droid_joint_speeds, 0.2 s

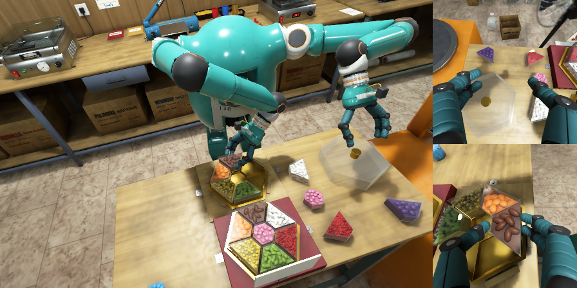R joints 121 13 -105 104 -83 97 96, 350 -41 60, 27 -62 -74, -95 -29 -11, 51, tips 0 -34 145, 12 34 147, -12 34 147. L joints 52 91 -24 139 -115 85 -16, 445 321 199, 64 12 -76, 18 -98 0, 79, tips 0 49 145, 12 -48 146, -12 -48 146. Torso joints 468. Camera 858 -94 683, -69 0 -72, 9 99 -9

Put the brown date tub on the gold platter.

[0.00, 0.00, 0.00, 0.00, 0.00, 0.00, -0.01, 0.71, 0.000, -0.035, 0.008, 0.000, 0.024, 0.005, 0.000, 0.030, 0.006, 0.27, -0.30, -0.18, -0.09, -0.09, 0.41, 0.22, 0.37, 0.000, 0.000, 0.000, 0.000, 0.000, 0.000, 0.000, 0.000, 0.000, 0.000]
